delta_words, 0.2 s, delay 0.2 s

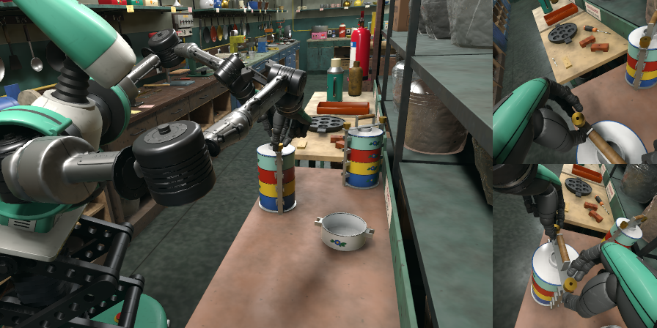R 68 295 843, -26 95 17, 54 -1 84, 25, tips 15 27 124, 23 66 125, 6 66 125, -10 40 66, -22 40 59. L 57 296 969, 29 95 -10, -33 0 -94, 24, tips 15 -27 125, 24 -67 125, 7 -66 125, -10 -40 66, -21 -39 59. Base. Camera 507, -2 38 92, 100 6 0

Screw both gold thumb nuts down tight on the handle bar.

R left 1 down 1 cw 9 close 14t500508500i500494500m500492500r500500500l500500500 L right 1 down 1 away 1 cw 28 close 24t500486497i499507499m500507498r500500499l500500499 B500500500
